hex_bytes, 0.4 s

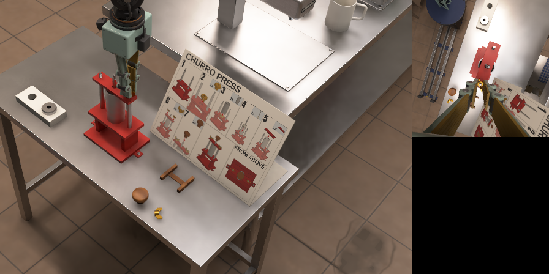R -126 1247 1283, 0 100 0, 47 0 88, 15. Camera 1514, 6 75 66, 100 -8 0

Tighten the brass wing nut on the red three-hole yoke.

8018018007FF804CFEED1
